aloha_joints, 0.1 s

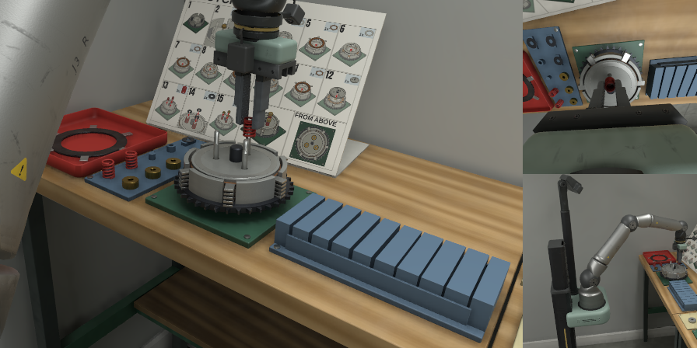R joints -19 37 -4 71 2 73 15, 625 177 120, 0 0 -100, 0 -100 0, 19. Torso joints 442. Camera 23 -224 372, 77 48 -43, 55 -83 7
[-0.333, 0.641, -0.066, 1.237, 0.043, 1.266, 0.265, 0.17, 0.442]

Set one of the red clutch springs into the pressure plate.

[-0.333, 0.655, -0.065, 1.278, 0.043, 1.210, 0.265, 0.00, 0.442]
